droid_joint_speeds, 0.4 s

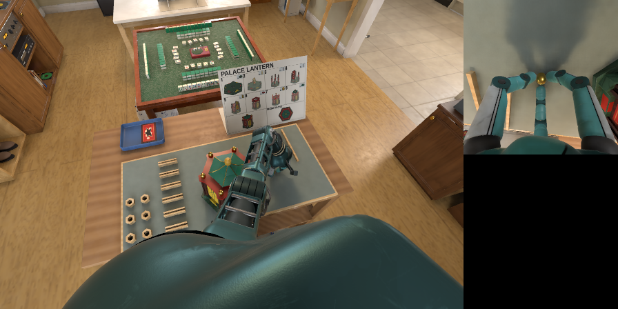R joints 53 38 43 -40 -73 -97, 330 -451 33, 0 0 -100, 60 80 0, 22, tips 0 -18 153, 17 10 152, -17 10 152. Torso joints 752. Base. Head -37 57. Camera 86 -42 834, 43 -33 -84, -60 -80 0

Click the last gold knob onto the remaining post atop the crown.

[0.00, 0.01, -0.04, -0.01, 0.02, 0.02, 1.00, 0.000, 0.008, -0.001, -0.004, -0.003, -0.001, 0.010, -0.006, 0.000, 0.000, 0.000, 0.000, 0.000, 0.00, 0.00]
